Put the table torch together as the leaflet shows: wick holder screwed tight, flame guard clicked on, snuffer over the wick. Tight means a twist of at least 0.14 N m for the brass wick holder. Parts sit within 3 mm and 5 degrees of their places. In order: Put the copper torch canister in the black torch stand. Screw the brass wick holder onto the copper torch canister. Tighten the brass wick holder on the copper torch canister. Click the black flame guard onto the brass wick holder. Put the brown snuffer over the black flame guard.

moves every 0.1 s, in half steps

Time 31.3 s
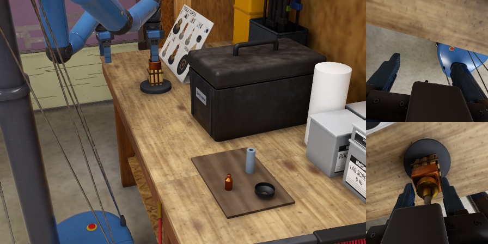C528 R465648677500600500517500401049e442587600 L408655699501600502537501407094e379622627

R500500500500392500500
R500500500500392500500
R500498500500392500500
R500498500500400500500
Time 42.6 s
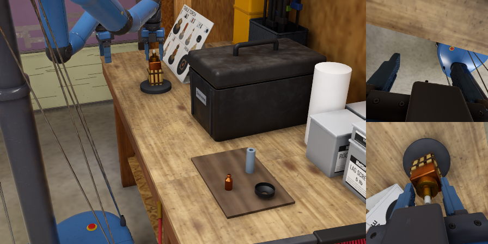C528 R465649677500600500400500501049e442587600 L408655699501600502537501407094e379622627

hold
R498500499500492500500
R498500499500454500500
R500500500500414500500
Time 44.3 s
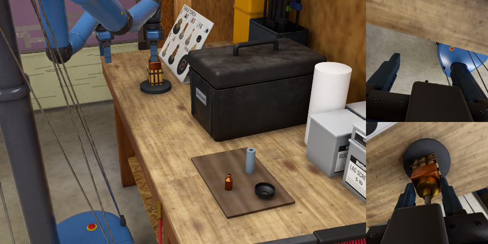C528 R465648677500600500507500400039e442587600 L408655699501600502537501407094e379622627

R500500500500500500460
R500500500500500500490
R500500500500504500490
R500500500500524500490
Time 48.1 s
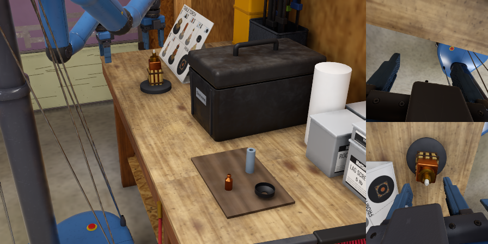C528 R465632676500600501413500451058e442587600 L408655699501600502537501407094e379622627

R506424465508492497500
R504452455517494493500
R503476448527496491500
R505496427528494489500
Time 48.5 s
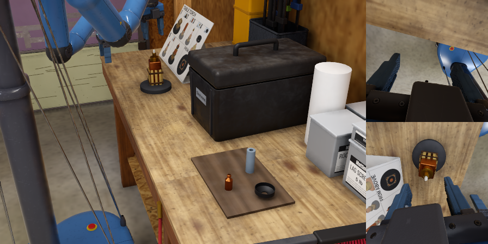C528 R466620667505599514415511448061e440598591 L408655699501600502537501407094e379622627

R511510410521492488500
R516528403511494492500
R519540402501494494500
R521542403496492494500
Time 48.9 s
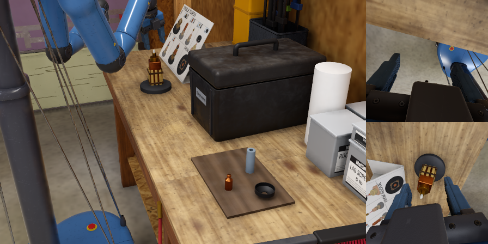C528 R468624649510596525419522446061e437612570 L408655698501600502537501407094e379622627

R522540404495492496503
R523536402495494496500
R527530400494494495500
R528522398495492493500
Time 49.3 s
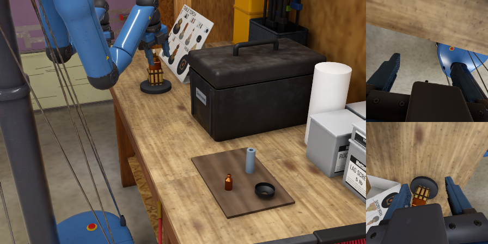C528 R474633625513597523423524441064e433618553 L408655699501600502537501407094e379622627

R530516399495490493500
R531512400495490493500
R531512400492492494500
R532514398490492493503
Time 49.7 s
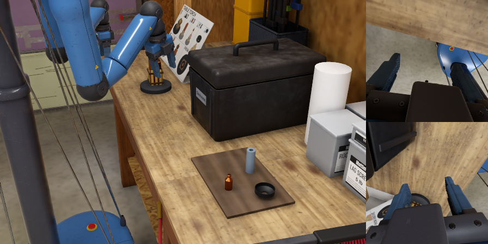C528 R481636602516597520429525434064e427621539 L408655699501600502537501407094e379622627

R532514398489492495500
R532514398489492495500
R532514398488490497500
R533514396486490497500
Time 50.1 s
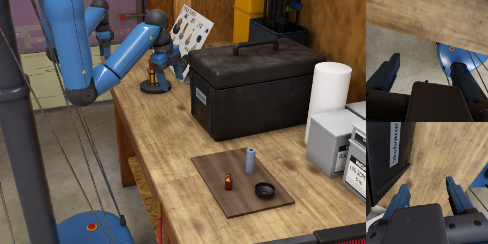C528 R488639580518597514435523428067e421622532 L408655699501600502537501407094e379622627

R535514397486492497500
R534512399487492498500
R534512399489492499500
R537514398488492501500
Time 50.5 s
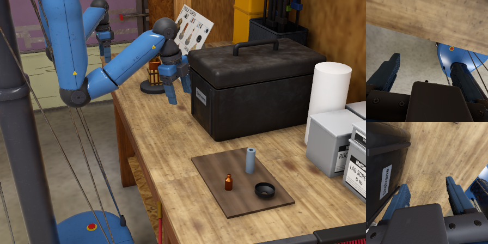C528 R494641560518598508439518422067e418622531 L408655699501600502537501407094e379622627

R542514400488490503503
R547514405488490503500
R552516407489490504504
R557518410493490505500
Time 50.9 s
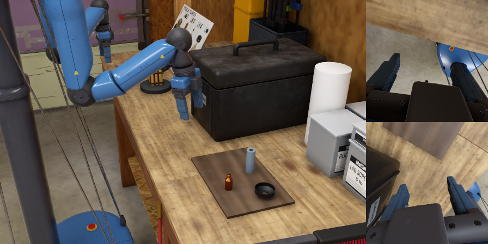C528 R505645536515599502446510416071e425622532 L408655699501600502537501407094e379622627

R561516412494492508500
R564518415495492511500
R566518419497490512500
R567520422497490514500
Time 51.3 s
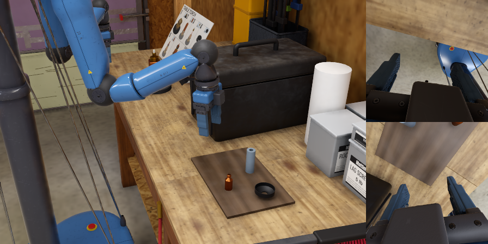C528 R519649518507600500452504412071e441619529 L408655699501600502537501407094e379622627

R568520424499492515503
R568524424500492509500
R568530424499492502500
R569536427498492499500
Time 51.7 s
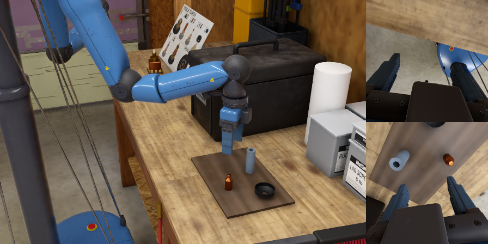C528 R534655501499600501458500409071e458613522 L408655699501600502537501407094e379622627

R570540430498492499505
R568546433499492497500
R565550440499492497500
R554542453498494499500
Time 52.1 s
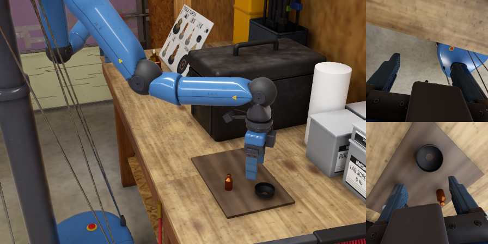C528 R548665487500600500463500407076e473603513 L408655699501600502537501407094e379622627

R538530467498496499500
R520514483
R506502496
R502498501
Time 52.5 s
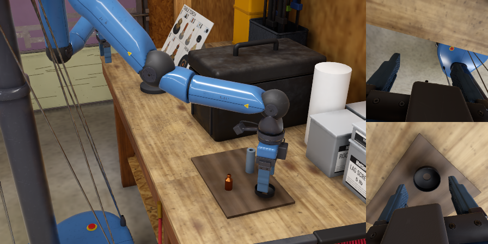C528 R553670482499600500465500406076e480597510 L408655699501600502537501407094e379622627

hold
R500502500
R500518500
R500536500
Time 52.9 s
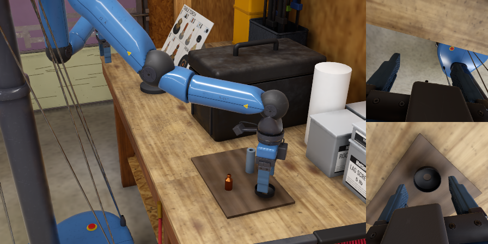C528 R553671482500600500465500406076e480596510 L408655699501600502537501407094e379622627

R500540500
R500534500
R498518499
hold
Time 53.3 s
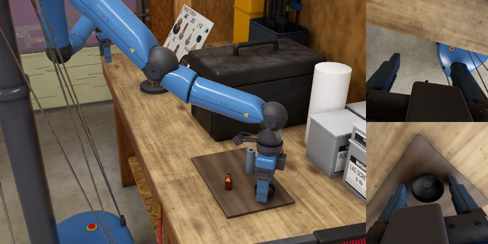C528 R553678482500600500465500406076e482594509 L408655699501600502537501407094e379622627

hold
R500500500501500498460
R500500500500500500460
R500500500500500500460
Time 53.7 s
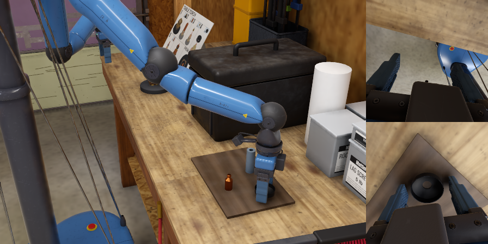C528 R553678482500600500465500406076e482594509 L408655699501600502537501407094e379622627

hold
hold
R500498500500500500460
R500498500500500500490
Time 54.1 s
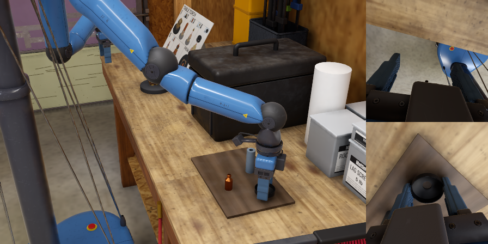C528 R553678482500600500465500406054e482594509 L408655699501600502537501407094e379622627

R500500500500500500490
R500500500500500500490
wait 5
R496474503500494500500
R492448507500488500500
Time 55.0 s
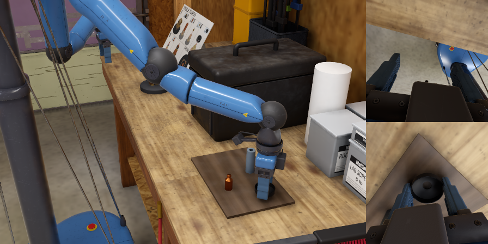C528 R553676482500600500467500406054e481596510 L408655699501600502537501407094e379622627

R478438523500482500500
R462434537501478503500
R448440552501478503500
R438448563500478500500
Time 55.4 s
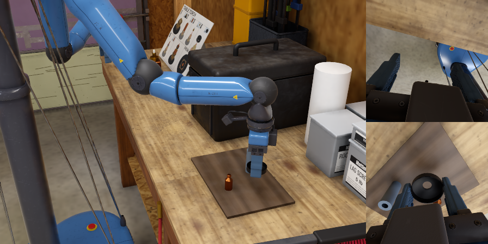C528 R546662490500600500481500402054e470606515 L408655699501600502537501407094e379622627

R432456567500480500500
R430462570501482503500
R431468573502482501500
R432472576501482498500
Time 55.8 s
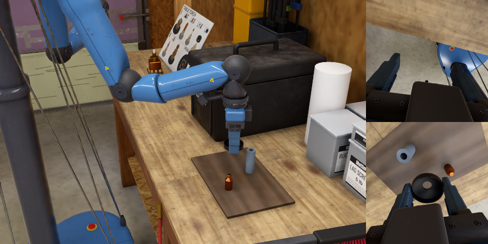C528 R531653505501600500495500400054e455615524 L408655699501600502537501407094e379622627

R432476576498480495500
R431480578498480490500
R435486582501478489500
R440492586500476491500
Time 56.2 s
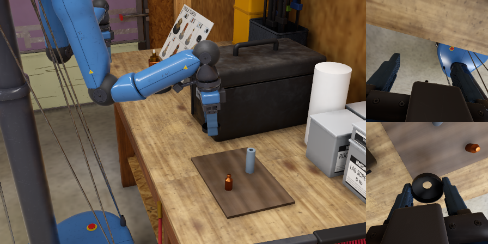C528 R518649520507600499508498400054e437620530 L408655699501600502537501407094e379622627

R444494588500474496500
R448494593502474496500
R453494595504476497500
R457494597504478497500
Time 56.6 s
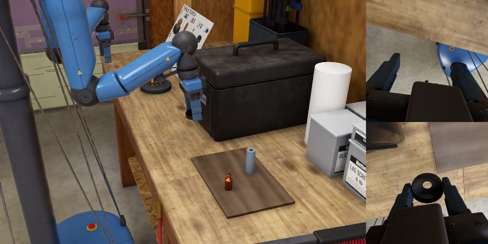C528 R506648539512599501527497404054e425622532 L408655699501600502537501407094e379622627

R459492598504476497500
R460490601505476498500
R462490601505476498500
R462492601504476500500
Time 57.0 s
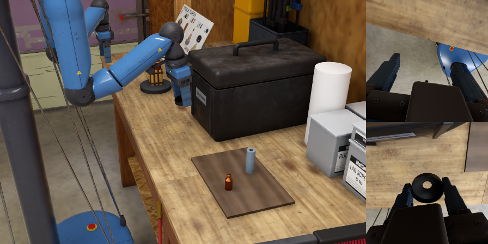C528 R496645564514599505546498411054e421622532 L408655699501600502537501407094e379622627

R460492601504476500500
R460490601505476498500
R462490601505476498500
R463490602504476500500
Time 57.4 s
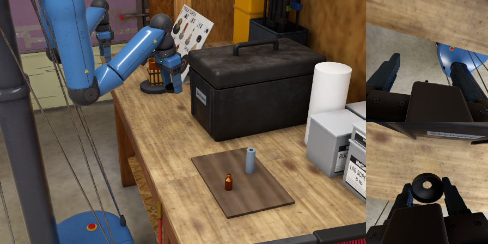C528 R487643586514598510561500421054e424622534 L408655699501600502537501407094e379622627

R463492602504478502500
R465490603504478502500
R467490604502476501500
R467488604502476501500
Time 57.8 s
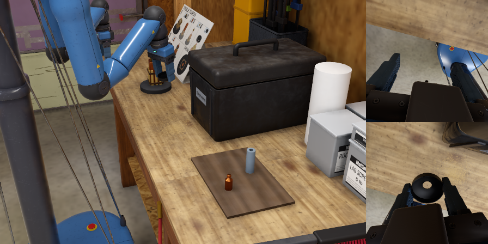C528 R479641608511598514574501432054e430621544 L408655699501600502537501407094e379622627

R466484601502476501500
R464480600502476501500
R464478600503474499500
R465476599501474498500
